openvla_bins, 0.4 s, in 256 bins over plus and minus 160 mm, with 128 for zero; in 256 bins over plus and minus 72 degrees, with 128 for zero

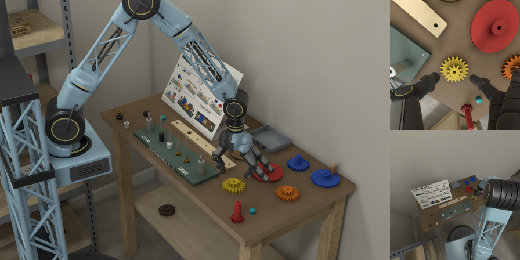R 143 147 2124, 2 85 53, 95 15 -28, 68, tips 0 -47 176, 30 125 157, 0 44 178, -30 122 159. Base. Camera 1321, 0 -85 -53

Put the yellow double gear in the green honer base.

127 145 138 128 129 128 115 128 128 128 128 128 128 128 128 128 128 128 128 128 128 128
